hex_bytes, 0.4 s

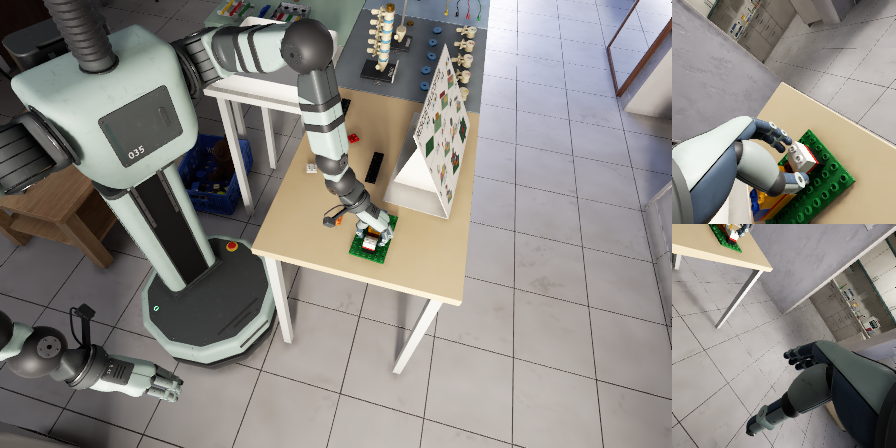R -311 756 179, 0 100 0, 99 0 -11, 81, tips 13 -10 103, 18 89 104, 3 90 105, -11 90 102. L 115 852 556, -1 100 2, -95 -1 31, 39, tips 12 -12 104, 20 -64 105, 3 -64 105, -8 -35 49. Base. Camera 908, 2 82 57, 100 -3 0

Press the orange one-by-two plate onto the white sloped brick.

8008008008008008000008008008008008008008008008008008008007649096AB82C81380382B80C7D97FF80080080081582580080180E836800800800
